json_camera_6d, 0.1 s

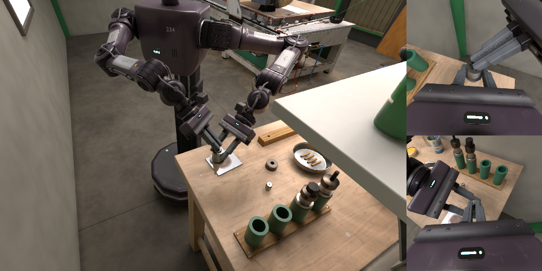R 43 29 660, 64 74 20, -48 59 -65, 6. L 51 56 683, -61 79 1, -66 -52 54, 35. Camera 1542, 2 -73 -68
{"right": {"position": [0.043, 0.029, 0.660], "rotation": [0.600, -0.326, -0.730, -0.477, 0.587, -0.654], "gripper": 0.006}, "left": {"position": [0.051, 0.056, 0.683], "rotation": [-0.429, -0.324, -0.843, -0.664, -0.520, 0.537], "gripper": 0.035}}

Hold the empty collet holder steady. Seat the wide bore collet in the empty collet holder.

{"right": {"position": [0.026, 0.009, 0.654], "rotation": [0.600, -0.326, -0.730, -0.477, 0.587, -0.654], "gripper": 0.020}, "left": {"position": [0.056, 0.057, 0.675], "rotation": [-0.418, -0.315, -0.852, -0.683, -0.510, 0.523], "gripper": 0.015}}
